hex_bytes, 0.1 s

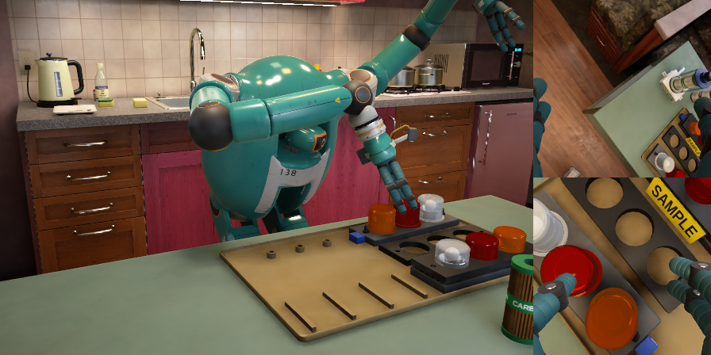R 290 320 977, 46 88 -12, -17 -5 -98, 83, tips 0 -51 146, 12 50 147, -12 49 147. L 657 -13 1352, 47 78 -42, -25 -34 -91, 126, tips 0 75 145, 12 -74 147, -12 -74 147. Base. Camera 418, 0 27 96, 100 -1 0

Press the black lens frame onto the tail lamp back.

89083484283D77A7474DF800800800800800800800800800800800800800800800000800800800800800800800800800800800800
